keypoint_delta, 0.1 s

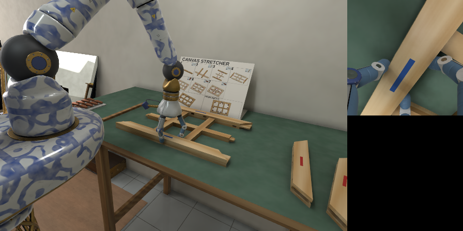R -12 378 710, -6 100 -4, 52 7 85, 63, tips 0 -33 149, 37 21 147, -37 21 146. Base. Camera 404, 1 38 92, 100 -3 0

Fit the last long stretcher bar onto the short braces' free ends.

R502499503488500481512501521t500482499i511506500m490506500 B500500500
